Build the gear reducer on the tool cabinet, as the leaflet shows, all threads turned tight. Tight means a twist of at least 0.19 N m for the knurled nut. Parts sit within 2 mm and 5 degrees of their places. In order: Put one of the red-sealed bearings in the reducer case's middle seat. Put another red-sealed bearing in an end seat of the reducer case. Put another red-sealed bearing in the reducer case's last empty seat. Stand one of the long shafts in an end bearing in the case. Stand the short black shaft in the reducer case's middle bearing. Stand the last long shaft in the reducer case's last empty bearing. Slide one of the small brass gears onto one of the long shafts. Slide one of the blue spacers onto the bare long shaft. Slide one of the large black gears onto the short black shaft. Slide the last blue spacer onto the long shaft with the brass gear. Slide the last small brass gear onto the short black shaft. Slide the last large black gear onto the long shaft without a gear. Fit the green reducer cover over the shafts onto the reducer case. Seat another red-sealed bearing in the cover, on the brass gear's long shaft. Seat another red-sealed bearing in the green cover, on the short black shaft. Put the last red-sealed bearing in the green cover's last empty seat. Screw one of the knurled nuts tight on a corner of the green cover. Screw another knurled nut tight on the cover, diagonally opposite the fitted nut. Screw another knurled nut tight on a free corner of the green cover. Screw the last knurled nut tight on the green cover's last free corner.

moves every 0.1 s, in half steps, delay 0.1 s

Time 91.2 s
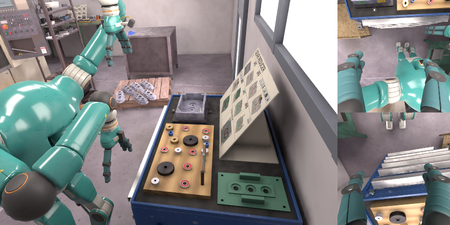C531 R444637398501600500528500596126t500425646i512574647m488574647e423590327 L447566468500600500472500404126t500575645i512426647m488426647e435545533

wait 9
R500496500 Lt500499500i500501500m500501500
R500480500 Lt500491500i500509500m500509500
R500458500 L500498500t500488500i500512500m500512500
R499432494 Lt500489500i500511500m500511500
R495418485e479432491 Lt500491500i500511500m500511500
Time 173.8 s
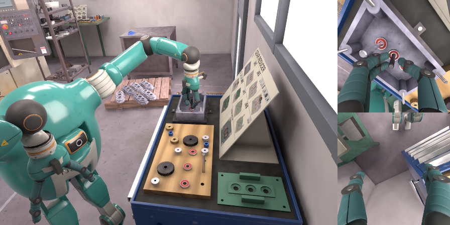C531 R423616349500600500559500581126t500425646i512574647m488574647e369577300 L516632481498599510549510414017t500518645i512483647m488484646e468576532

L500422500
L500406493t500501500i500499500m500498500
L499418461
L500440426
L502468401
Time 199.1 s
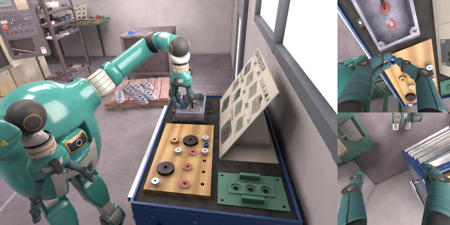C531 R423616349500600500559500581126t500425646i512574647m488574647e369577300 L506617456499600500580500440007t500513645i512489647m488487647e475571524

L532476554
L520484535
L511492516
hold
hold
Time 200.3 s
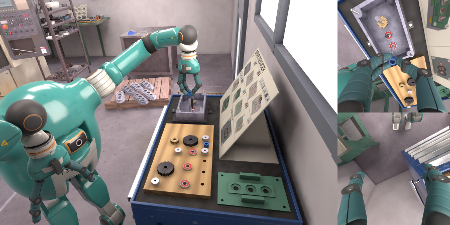C531 R423616349500600500559500581126t500425646i512574647m488574647e369577300 L514612470500600501580501440007t500513645i512489647m488487647e472573528

L500524504498500499500
L500520500
L500514500
L500508500
hold
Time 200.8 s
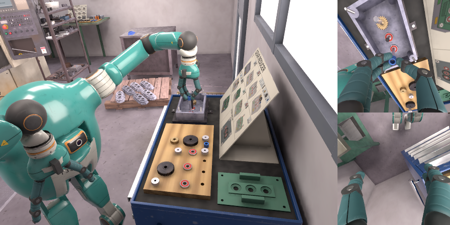C531 R423616349500600500559500581126t500425646i512574647m488574647e369577300 L514618471500600500580500440007t500513645i512489647m488487647e470574530

hold
hold
L502514501
L503532499
L503546499
L503550499
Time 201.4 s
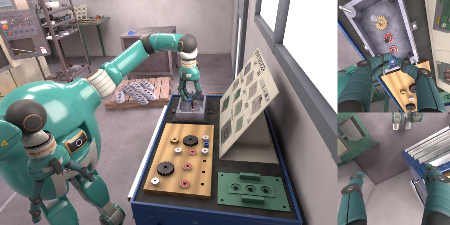C531 R423616349500600500559500581126t500425646i512574647m488574647e369577300 L514621471500600500580500440007t500513645i512489647m488487647e469574531

L503548499
L503544499
L502532501
L500520500t500494498i500504499m500506498
L500510500t500498499i500502499m500502499
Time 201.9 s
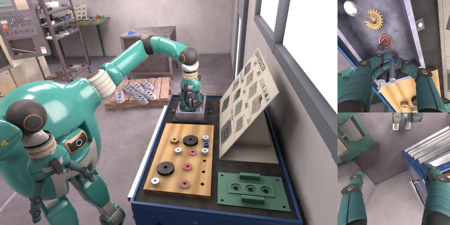C531 R423616349500600500559500581126t500425646i512574647m488574647e369577300 L515633471500600500580500440007t500513645i512489647m488487647e469575531

Lt500501500i500499500m500499500
Lt500502500i500498500m500498500
Lt500502500i500498500m500498500
hold
Li500499500
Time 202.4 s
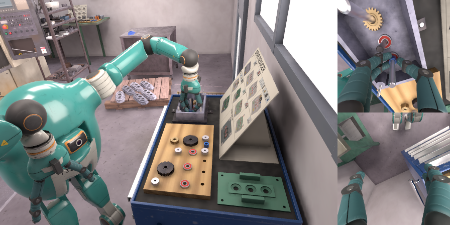C531 R423616349500600500559500581126t500425646i512574647m488574647e369577300 L515634471500600500580500440012t500515646i512487647m488485647e469575531

hold
hold
hold
hold
L500480500
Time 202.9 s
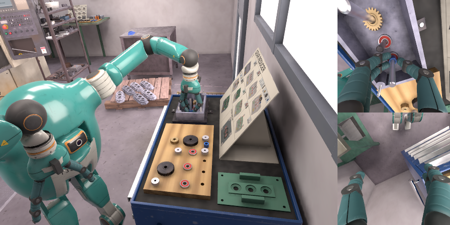C531 R423616349500600500559500581126t500425646i512574647m488574647e369577300 L515634471500600500580500440013t500516646i512486647m488485647e469575531

L500458500
L500434500i500499500
L500418500
L499408497500498500500
L498414489502492501500t500504500i500496500m500497500
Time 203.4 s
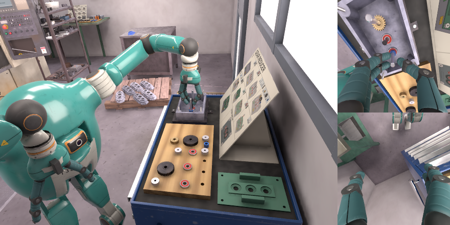C531 R423616349500600500559500581126t500425646i512574647m488574647e369577300 L515621471500600500580500440013t500516646i512486647m488485647e469574530

L497442460502470501500t500512500i500488500m500489500
L493474429500446500500t500520500i500480500m500481500
L493504412500436500500t500518500i500481500m500482500
L491524411500434500500e535480449
L492536414500434500500
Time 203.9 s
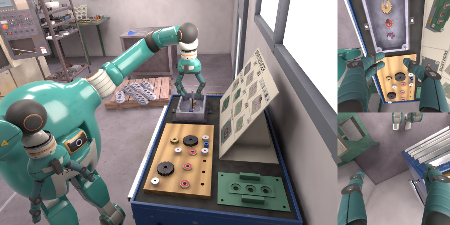C531 R423616349500600500559500581126t500425646i512574647m488574647e369577300 L513609458500600500596500470046t500533646i512469647m488470647e478570521

L493538415500434500500
L492544416499434502500
L492542416497434501500
L493540419498438499500
L494538425500442500500e525490435
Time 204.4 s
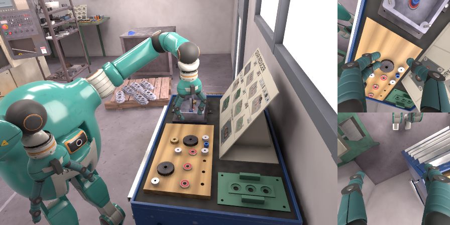C531 R423616349500600500559500581126t500425646i512574647m488574647e369577300 L511619434500600501595500531056t500537646i512463647m488464647e487567505

L496530440500454500500
L496520459498468499500
L499510480497484501500
hold
L500500500500500500500
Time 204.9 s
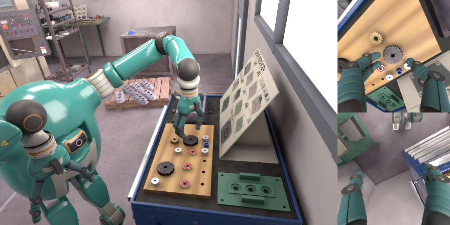C531 R423616349500600500559500581126t500425646i512574647m488574647e369577300 L510626420500600500578500563056t500537646i512463647m488464647e491565493

L499500502
L499500502500500500500
hold
hold
L501518498
